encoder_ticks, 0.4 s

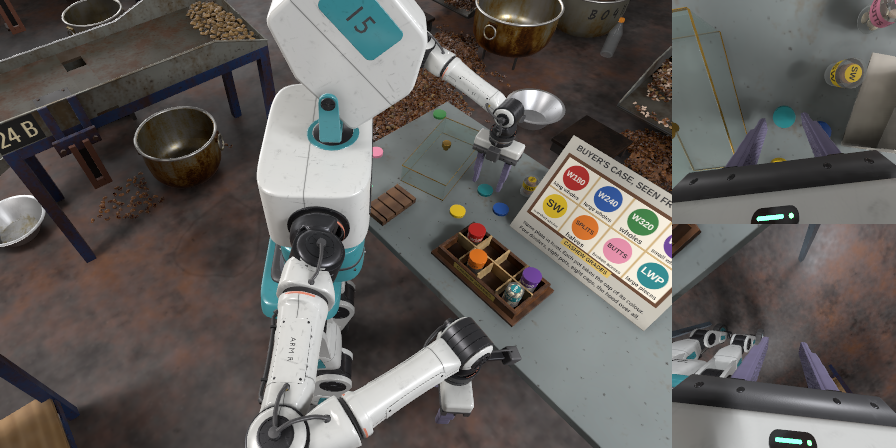R joints 75 97 -70 131 -85 93 34, 291 -400 178, 0 0 -100, 0 -100 0, 57. L joints 86 50 -104 87 -91 73 -86, 504 309 43, 0 0 -100, 84 -54 0, 64. Torso joints 405. Base. Camera 137 -712 1109, -6 62 -78, 100 6 -3
2899,3154,1254,3536,1081,3104,2437,57,3030,2619,863,3034,1009,2875,1074,64,405,0,0,2048

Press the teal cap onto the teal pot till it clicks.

2899,3155,1255,3536,1081,3104,2437,57,3005,2608,858,3019,997,2851,1074,64,405,0,0,2048
